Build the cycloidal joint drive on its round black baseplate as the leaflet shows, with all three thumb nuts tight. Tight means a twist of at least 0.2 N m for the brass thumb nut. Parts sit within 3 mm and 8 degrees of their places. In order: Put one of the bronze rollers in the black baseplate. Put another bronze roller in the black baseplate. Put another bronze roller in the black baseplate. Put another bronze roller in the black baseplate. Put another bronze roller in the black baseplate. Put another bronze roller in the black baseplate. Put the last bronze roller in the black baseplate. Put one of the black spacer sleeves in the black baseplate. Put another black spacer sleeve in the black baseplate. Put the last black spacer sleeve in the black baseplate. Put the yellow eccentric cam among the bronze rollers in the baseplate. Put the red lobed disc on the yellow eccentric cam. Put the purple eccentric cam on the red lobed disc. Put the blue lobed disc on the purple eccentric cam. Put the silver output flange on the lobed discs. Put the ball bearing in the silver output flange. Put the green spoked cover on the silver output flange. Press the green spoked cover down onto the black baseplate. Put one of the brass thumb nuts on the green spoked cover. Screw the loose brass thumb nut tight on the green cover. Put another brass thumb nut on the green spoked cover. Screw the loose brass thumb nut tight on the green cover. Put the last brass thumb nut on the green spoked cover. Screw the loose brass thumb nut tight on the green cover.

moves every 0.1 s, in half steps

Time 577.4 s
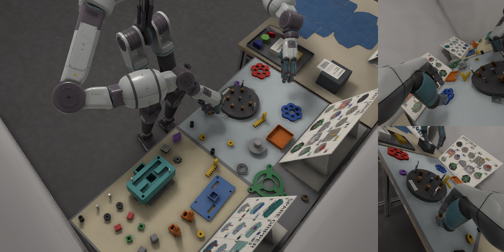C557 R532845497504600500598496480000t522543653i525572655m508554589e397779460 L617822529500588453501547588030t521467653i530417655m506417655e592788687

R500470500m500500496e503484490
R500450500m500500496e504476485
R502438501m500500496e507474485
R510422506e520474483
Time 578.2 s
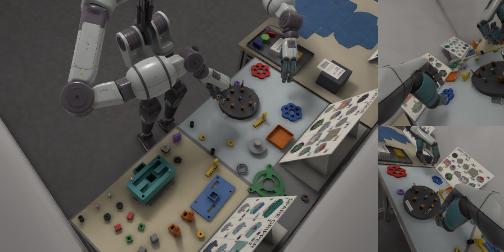C557 R543823502504600500598496480000t522543653i525572655m508554580e412775454 L616822529500588453501547588030t521467653i530417655m506417655e592788687

R606494547e630536510
R605500549e628532516
R601502548
R596506544
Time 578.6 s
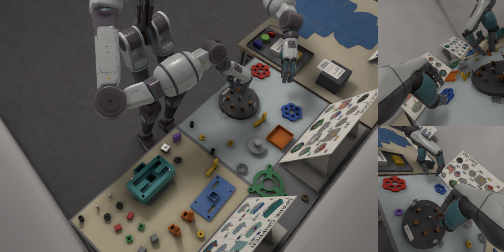C557 R565823512503600500598497480000t522543653i525572655m508556579e438781457 L617822529500588453501547588030t521467653i530417655m506417655e592788687

R586518541
R564534530
R539546519e532522521
R516546509
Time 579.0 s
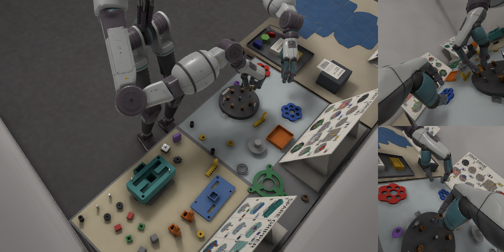C557 R578827518503600500598497480000t522543653i525572655m508556579e453787462 L617822529500588453501547588030t521467653i530417655m506417655e592788687

R504534501
R498520499
hold
hold
